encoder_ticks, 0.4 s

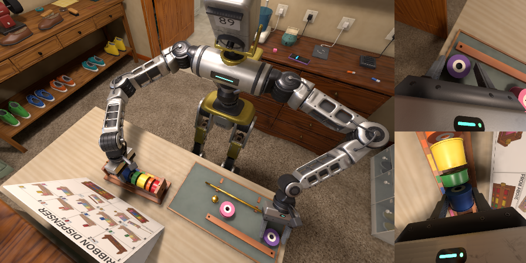R joints 68 40 -70 80 -108 86 -58, 538 -223 57, 10 7 -99, 99 8 11, 55. L joints 74 77 -102 113 -149 48 77, 478 385 36, 64 14 -76, 22 -98 0, 68. Torso joints 445. Base. Camera 688 178 799, -53 -27 -81, -47 88 1
2824,2498,1255,2963,822,3024,1393,55,2894,2926,889,3338,353,2596,2928,68,445,0,0,2048

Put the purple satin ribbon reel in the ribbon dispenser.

2826,2480,1231,2963,784,3032,1415,46,2862,2920,905,3328,333,2587,2941,68,447,0,0,2048
